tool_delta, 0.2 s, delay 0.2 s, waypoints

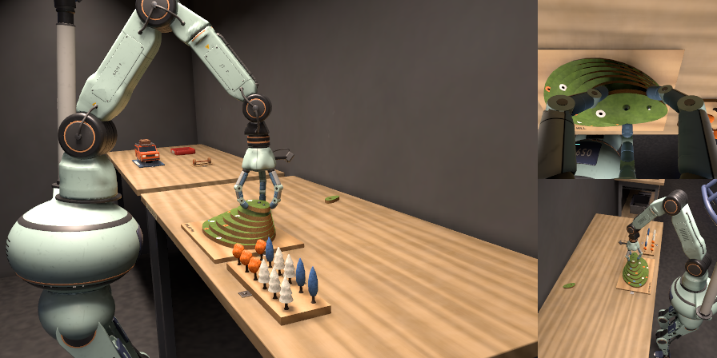R -34 303 1256, -1 100 0, -12 -1 -99, 65, tips 0 -39 146, 34 20 146, -37 21 147. Base. Camera 397, -1 19 98, 100 4 0

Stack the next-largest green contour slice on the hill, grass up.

R500500506500500500486i500501500m501499500 B500500500
